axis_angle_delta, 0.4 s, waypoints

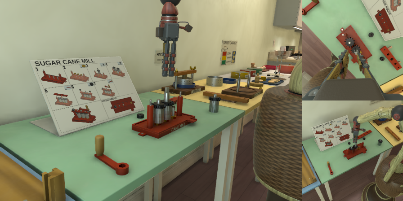R 499 247 237, 0 1 -100, 86 -51 0, 29. Base. Camera -101 991 355, 65 -72 -25, -73 -68 3

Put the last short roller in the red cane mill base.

position: -1.2 -16.4 -0.2; rotation: -0.63 0.75 -0.21 0.3
base: 0.0 0.0 0.0
